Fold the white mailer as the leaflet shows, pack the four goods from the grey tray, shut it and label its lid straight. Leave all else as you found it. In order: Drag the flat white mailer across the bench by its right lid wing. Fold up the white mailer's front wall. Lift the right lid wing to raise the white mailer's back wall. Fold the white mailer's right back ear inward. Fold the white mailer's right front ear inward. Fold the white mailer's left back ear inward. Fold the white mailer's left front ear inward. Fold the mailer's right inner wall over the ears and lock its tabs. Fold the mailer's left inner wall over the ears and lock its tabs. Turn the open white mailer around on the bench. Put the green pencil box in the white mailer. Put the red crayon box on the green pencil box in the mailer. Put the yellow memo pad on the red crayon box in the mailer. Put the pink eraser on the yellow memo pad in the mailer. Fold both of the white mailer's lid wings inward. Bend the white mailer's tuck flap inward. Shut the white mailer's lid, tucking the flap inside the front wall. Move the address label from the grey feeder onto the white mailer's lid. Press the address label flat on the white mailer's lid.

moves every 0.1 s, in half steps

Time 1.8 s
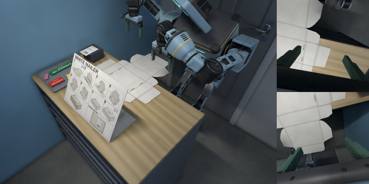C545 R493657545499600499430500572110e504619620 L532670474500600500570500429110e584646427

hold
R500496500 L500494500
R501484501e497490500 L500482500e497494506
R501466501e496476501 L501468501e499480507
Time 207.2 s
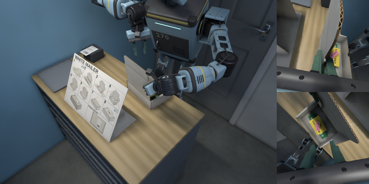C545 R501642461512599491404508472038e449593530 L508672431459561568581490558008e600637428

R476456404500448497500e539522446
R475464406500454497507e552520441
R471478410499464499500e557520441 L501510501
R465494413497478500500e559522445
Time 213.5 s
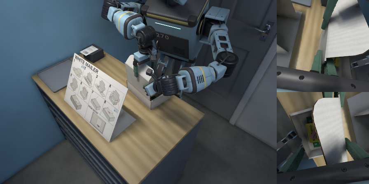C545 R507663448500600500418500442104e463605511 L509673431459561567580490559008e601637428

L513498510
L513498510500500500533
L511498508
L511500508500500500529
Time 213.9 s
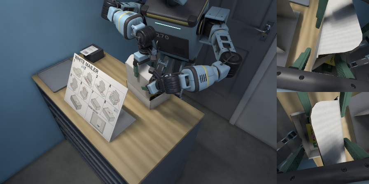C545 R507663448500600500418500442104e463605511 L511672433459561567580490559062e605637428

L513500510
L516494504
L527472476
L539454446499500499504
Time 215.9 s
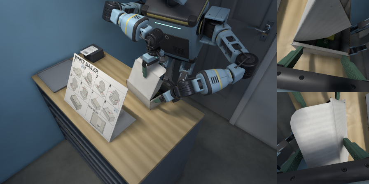C545 R520671457503600502419504441104e464607509 L533697433462577551580500559100e625640429

R540536531517500480500e496536490
R534532525517500477500e490540493
R520518514510500484500
hold
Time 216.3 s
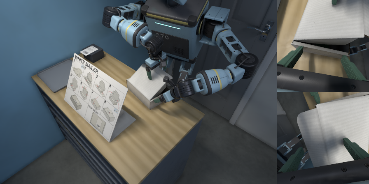C545 R527677462516598512421520442104e463613508 L533697433463577551580499559100e625640429

R501500501
hold
L500506500
L500496500
L500484500496500499500
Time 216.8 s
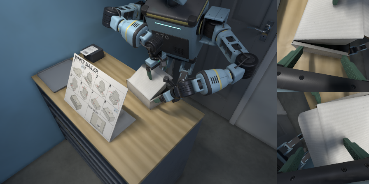C545 R527677462517598512421520442104e463613508 L533696433463577551580499559100e625640429

L499482501491500494500
L497488503486500492500
L496494504483500489500
L496498504483500489500
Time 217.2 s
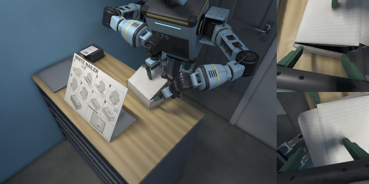C545 R527677462517598512421520442104e463613508 L532694434468584544580500559100e624636428

L497506503490500493500
L500514500
L501520499
R500504500501500501483 L500518500
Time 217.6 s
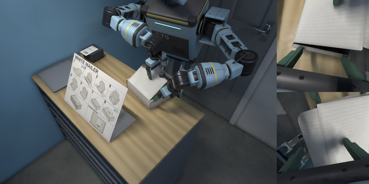C545 R527677462517598512421520442104e463613508 L532695434470587540580500559100e623635428

R492508500494500509500 L500518500
R482512499489500514483
R484512499486500517500
R490512496488502519496
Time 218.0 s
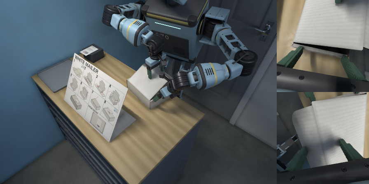C545 R525679462509599506420511441084e463611509 L532695434470586541580499559100e622636428

R494510494488500519500
R494508494487500516495
R494506494487500516500
R493508496489500517495e523476497
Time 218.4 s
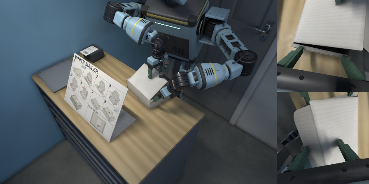C545 R524680462496600496419495441075e467607508 L532695434470586541580499559100e622636428

R493508496488500519500
R491506494488500519494
R491506494489500517500
R491508494486498517494
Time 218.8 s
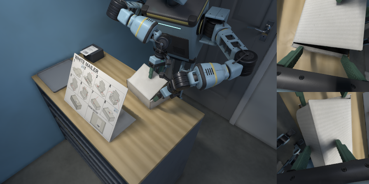C545 R523682461481597487421477443065e472602507 L532696434470586541580499559100e622636428

R491508494488498519500
R491506492488500519490
R489508492483500523500
R489508492482500524500
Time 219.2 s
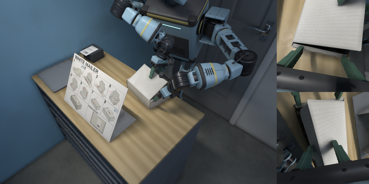C545 R521683460468592476426460446051e478600506 L532696434470586541580499559100e622636428

R493506493489500517500e520506491
Re489528492
R497502494499500501500e473546490
Re472548492
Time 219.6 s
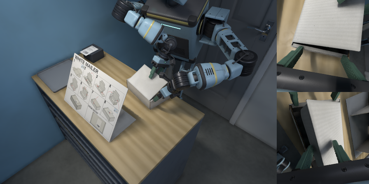C545 R521684460461588472429452448051e478604504 L532696434470586541580499559100e622636428

R499504496499500501500e476546493
R500508497494500506500e497530492
R501514499490500510500e511514491
R503518500493500510500e521510490
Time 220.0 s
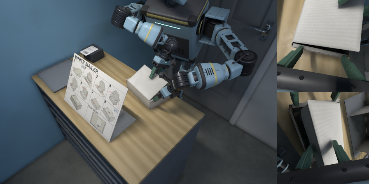C545 R521685460458585469431448450051e477611502 L532696434470586541580499559100e622636428

R504520501496500507500e520508491
R503516500500500500500
R501512499504500496500
R499508499
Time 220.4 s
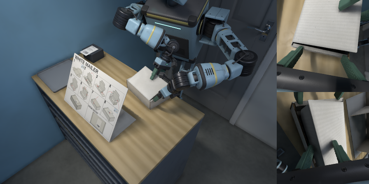C545 R522688461457585469432447450051e479612501 L532696434470586541580499559100e622636428

hold
hold
hold
R500502500508500489505
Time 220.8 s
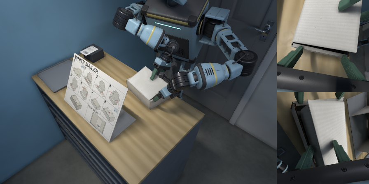C545 R523688461458585470431448450052e479613501 L532696434470586541580499559100e622636428

R504502501515500479510
R506500503518500476500
R507498504519500474505
R509498506519500474500
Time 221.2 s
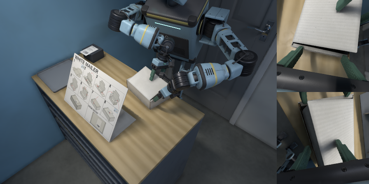C545 R524688462475595482423469444067e471616503 L532696434470586541580499559100e622636428

R507500504518500476500
R507502504517500477500
R506504503517500477500
R506504503517500477500
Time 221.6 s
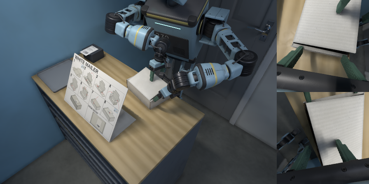C545 R525688463492599494420490441067e465621505 L532696434470586541580499559100e622636428

R506506503518500476500
R506510503518500479500
R504514501517500480500e486526506
R504518501513500484500e490522504
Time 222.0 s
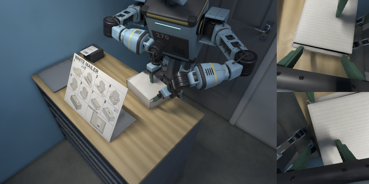C545 R526690463508600506420510441066e462627507 L532696434470586541580499559100e622636428

R501518501508500489500
R500516500
R500512500
R500512500500500500503
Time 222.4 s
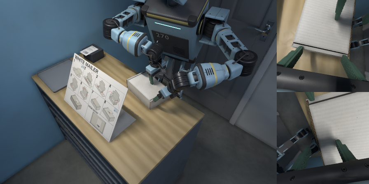C545 R526692463511599508420513441066e461630507 L532696434470586541580499559100e622636428

R500514500
hold
hold
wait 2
R499482499 L503492497497500500492
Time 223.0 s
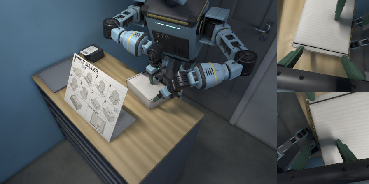C545 R526692464510599507420513441068e461630507 L532696434470586541580499559100e622636428

R499450499501502499500 L506466494497500500472
R501426499497510500500 L510446493
R504426501494522503500e499450507 L523444494499498501469
R507440501489538506500e502448507 L550450501499492501500
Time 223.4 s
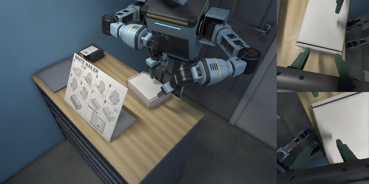C545 R526679463510599504415511448069e460622508 L535686433470587540580500560058e626632428

R511456500483552506503e503446508 L579460510500488500479
R513462501480560509500 L598466517500484500500
R511462503480562509500 L608468521500482500479e615488548
R511462503479560507500 L611470524500482500500e617492561
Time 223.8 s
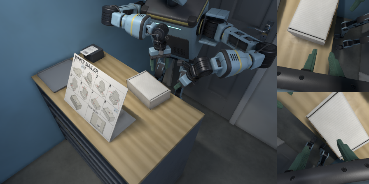C545 R528670464504599490402502482072e462610510 L552679435466587536574501568031e648629436

R509462503479560507500 L604474523503484500500
R507462501480562509500 L564484515503490500500
R507462504480562509503
R506460503480560509500
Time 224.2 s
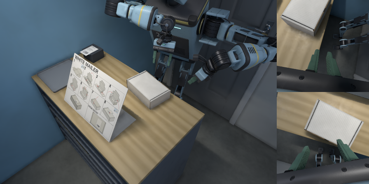C545 R531661464489597476404497529072e469599510 L569674439462586533566501575019e663629446

R506460503480560509504 L499502499
R509460506480562509500
R509464508480558509500e554456508
R504478504487534504500
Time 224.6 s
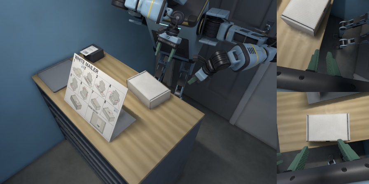C545 R533652466469591471431499572076e480589511 L569674439462586533567500575019e663630445

R500492500496512501500
hold
hold
hold
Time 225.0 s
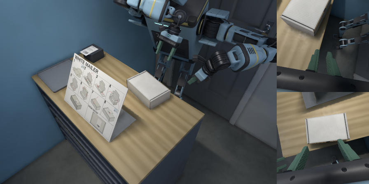C545 R533651466467590472435500576076e482588511 L569674439462586533567500575019e663630445

hold
B500500498
B501499491
B502497480
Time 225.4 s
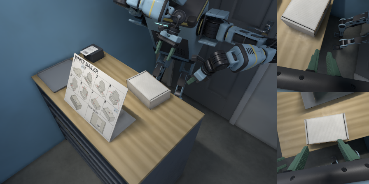C545 R531651467466590472436500577076e481588512 L567674439463586534568500573019e661630444

B502495469
B502493460
B503492451
B504491444
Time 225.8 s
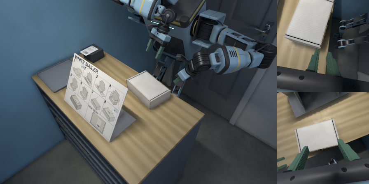C545 R518651472463590476445500584076e473588523 L551674440467586538576500565019e644630434

B504491437
B504490431
B505489426
B505488423
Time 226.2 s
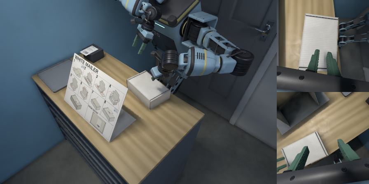C545 R494651487459590485467500594076e463588544 L518674448477586545589500546019e612630422

B505488422
B505488421
R501500501 B505488423
B505488426
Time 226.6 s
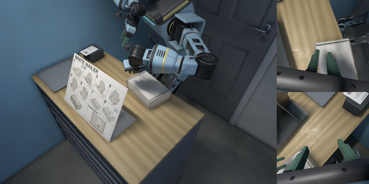C545 R473651507456590496490500599076e457588571 L487674464489586549597500523019e572630416

B504489430
B504490435
B504491441
B503492449
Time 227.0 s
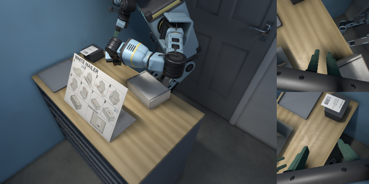C545 R460651527457590504509500600076e457588593 L466674483498586550600500504019e539630419

B503494458
B502495467
B502496477
B501498488
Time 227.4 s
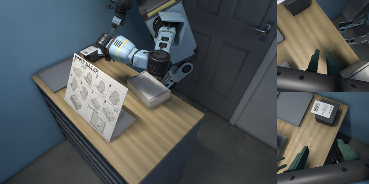C545 R456651538457590508518500598076e459588605 L458674492503586550600500495019e522630423

hold
hold
L494504544512486479497 B500500500
L483506589522474457500
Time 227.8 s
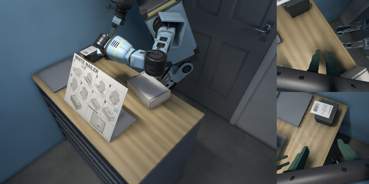C545 R456651537457590508519500598076e460588606 L457675499508583556599489501016e518630424

L477508606526470450497
L477506604526468450494e427512529
L480506601528468452500e434516531
L476506599529466450500e441526532
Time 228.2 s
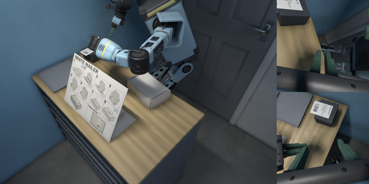C545 R456651538457590508519500598076e460588606 L452676519520567572588456516010e500633431

L463506592529466450500e444534535
L447510583528468452500e440536542
L427516569526468450500e444548546
L410518555528466449503e447556552
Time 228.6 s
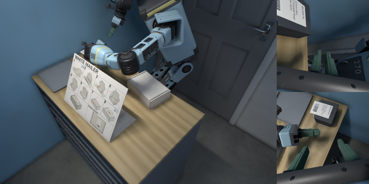C545 R456651538457590508519500598076e460588606 L441678538522542588559423522010e487641440

L397520545529466450500e450558557
L390524538528468452495
L390522530525470457500
L397520514521472462500
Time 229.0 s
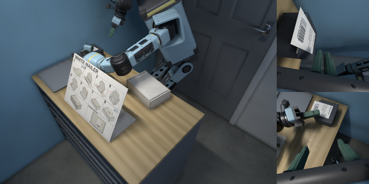C545 R456651538457590508519500598076e460588606 L418683546511517598522404514007e476654454

L411514488514480474500
L427510466508490489503
L440510453501494499500
L451516453496498504519
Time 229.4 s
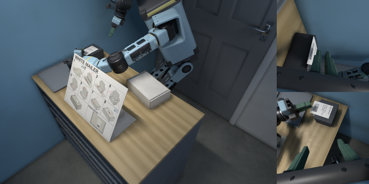C545 R456651538457590508519500598076e460588606 L401686539503510599509401510017e471658464

L470526468486500511500
L487536487479498519500
L496526496486498514500
L500510497494500506500
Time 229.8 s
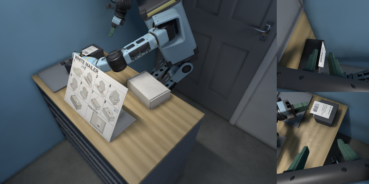C545 R456651538457590508519500598076e460588606 L398692536501520598519404519028e469657467

L500502500
hold
hold
hold
L504504513500500500497
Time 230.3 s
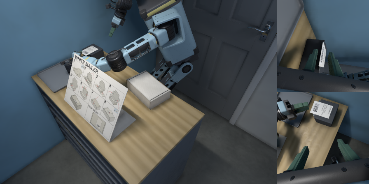C545 R456651538457590508519500598076e460588606 L398692536501521598519404520028e469657467

L510506524
L517506528
L519502524e505496486
L513502513
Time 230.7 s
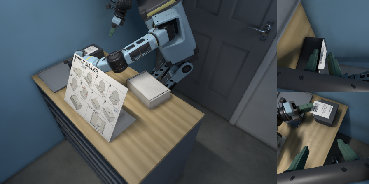C545 R456651538457590508519500598076e460588606 L401693542501521598519404520025e470658465

L504500504
hold
L500500500500500500492
hold
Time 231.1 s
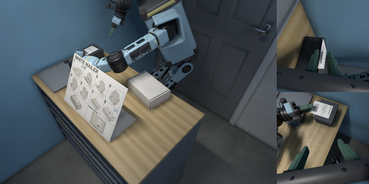C545 R456651538457590508519500598076e460588606 L401693542501521598519404520017e470657465

hold
hold
L500500500500500500492
hold
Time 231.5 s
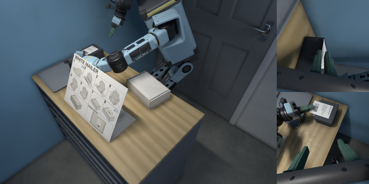C545 R456651538457590508519500598076e460588606 L402693542501521598519404520008e470657465

L500500500500500500492
hold
L499500499501500499500
L496486496506500494500
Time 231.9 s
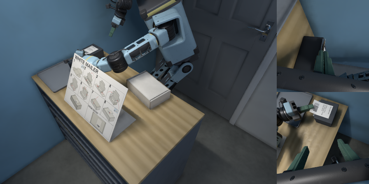C545 R456651538457590508519500598076e460588606 L402692543501519598517403519000e470657465

L494462494511500489500
L493442493517500486500
L497440494518500484500
L500460497513500490500
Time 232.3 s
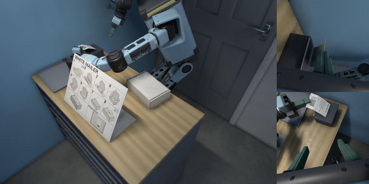C545 R456651538457590508519500598076e460588606 L400682541502509600508401509000e470656464

hold
L500500500
hold
hold
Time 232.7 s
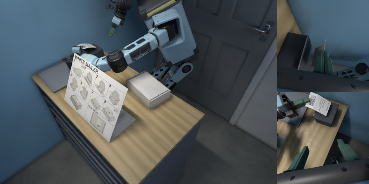C545 R456651538457590508519500598076e460588606 L400680541502507600506400507000e470656464

hold
L506494517500486500500
L512486534499470499500
L515482537499464499500
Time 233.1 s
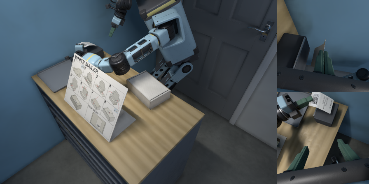C545 R456651538457590508519500598076e460588606 L402678546488507599505400508000e474656458

L519482510499460501500
L526482459499452501500
L531480413497444500500
L537480391497442500500
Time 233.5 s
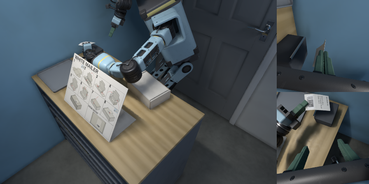C545 R456651538457590508519500598076e459588606 L408674535452509587502401511000e490655441

L537480385497442500500
L535480386497444500500
L533484401499452501500
L518492445499472501500
